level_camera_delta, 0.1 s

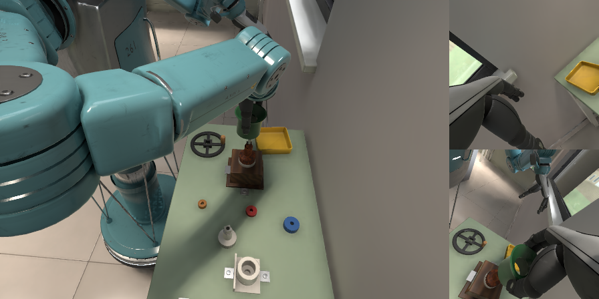R 63 371 429, 0 100 1, 29 -1 96, 47, tips 15 15 124, 24 77 125, 6 76 125. L 92 403 750, 0 100 0, -100 0 7, 96, tips 15 12 123, 21 -106 124, 4 -106 125. Base. Camera 1387, 2 74 67, 100 -2 0

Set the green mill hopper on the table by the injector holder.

R477491464500500500485t501517497i499490498m500490497 L500500500
